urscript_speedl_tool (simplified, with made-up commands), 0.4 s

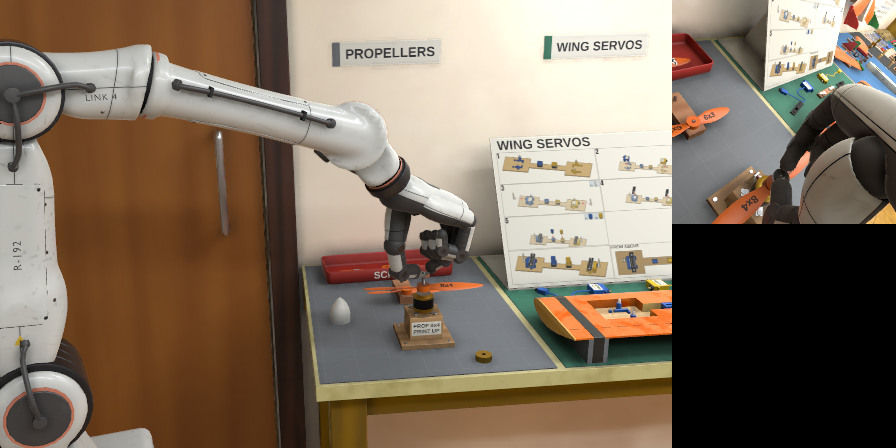R 127 412 1046, 1 99 10, 86 -6 50, 3, tips 25 49 154, 25 83 157, 9 62 94, -15 59 84, -30 58 76. Camera 517, -1 29 96, 100 3 0

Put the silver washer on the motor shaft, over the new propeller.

speedl(in_tool([-0.004, -0.001, 0.031, 0.00, 0.00, 0.00]), a=5)
rq_move(254)
set_thumb([0.000, -0.004, 0.003])
set_index([-0.001, 0.007, 0.004])
set_middle([0.000, 0.002, 0.000])
set_ring([0.000, 0.000, 0.000])
set_little([0.000, 0.000, 0.000])
